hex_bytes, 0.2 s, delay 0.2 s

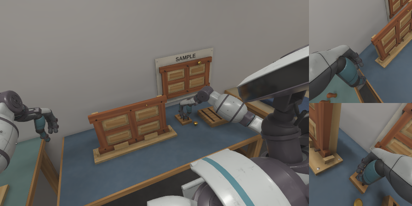R 155 741 1063, -13 99 0, -70 -9 70, 0, tips 21 47 153, 34 69 154, 9 65 154. L -515 475 619, 0 100 0, 8 0 -100, 37, tips 22 -29 153, 33 -86 155, 9 -86 155. Base. Camera 1610, -4 50 87, 100 9 0

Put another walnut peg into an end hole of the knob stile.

9405D97AB6D3710667FFF800800800800800800800800800800800800800800800B05800800800800800800800800800800800800
